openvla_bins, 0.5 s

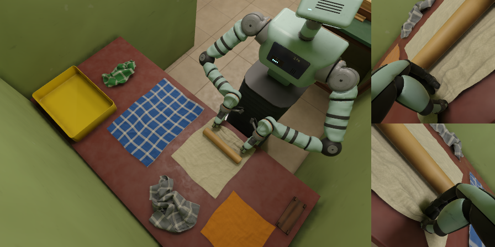R 187 9 1273, -2 41 91, -68 66 -31, 11, tips 13 26 104, 17 50 105, 3 49 105. L 329 137 1218, -1 40 92, 68 -67 30, 21, tips 13 -20 105, 18 -54 105, 3 -53 105. Base. Camera 1178, 1 -40 -91

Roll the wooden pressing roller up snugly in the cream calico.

126 130 127 128 128 128 0 128 133 128 129 122 127 128 122 128 126 130 127 128 128 128 11 128 124 129 128 133 128 128 133 128 128 128 128
